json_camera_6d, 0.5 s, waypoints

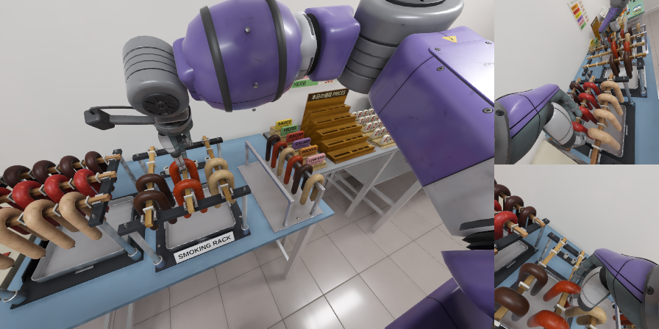R -160 -8 400, 3 78 63, -38 -57 73, 17, tips 15 29 124, 24 61 125, 7 62 126, -10 43 56. L -529 49 242, 0 77 64, -39 59 -70, 30, tips 15 -24 125, 24 -69 125, 6 -69 125, -10 -40 66. Base. Camera 1312, 0 -76 -65
{"right": {"position": [-0.160, -0.008, 0.400], "rotation": [-0.923, 0.262, -0.280, -0.383, -0.569, 0.728], "gripper": 0.017, "thumb": [0.015, 0.029, 0.124], "index": [0.024, 0.061, 0.125], "middle": [0.007, 0.062, 0.126], "ring": [-0.010, 0.043, 0.056]}, "left": {"position": [-0.529, 0.049, 0.242], "rotation": [0.919, 0.253, -0.303, -0.395, 0.592, -0.703], "gripper": 0.030, "thumb": [0.015, -0.024, 0.125], "index": [0.024, -0.069, 0.125], "middle": [0.006, -0.069, 0.125], "ring": [-0.010, -0.040, 0.066]}, "base": [0.000, 0.000, 0.000]}

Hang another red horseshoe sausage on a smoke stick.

{"right": {"position": [-0.160, 0.009, 0.414], "rotation": [-0.923, 0.260, -0.284, -0.384, -0.570, 0.726], "gripper": 0.003, "thumb": [0.016, 0.039, 0.122], "index": [0.023, 0.056, 0.124], "middle": [0.006, 0.056, 0.123], "ring": [-0.010, 0.043, 0.056]}, "left": {"position": [-0.530, 0.049, 0.242], "rotation": [0.919, 0.253, -0.303, -0.395, 0.592, -0.703], "gripper": 0.030, "thumb": [0.015, -0.024, 0.125], "index": [0.024, -0.069, 0.125], "middle": [0.006, -0.069, 0.125], "ring": [-0.010, -0.040, 0.066]}, "base": [0.000, 0.000, 0.000]}
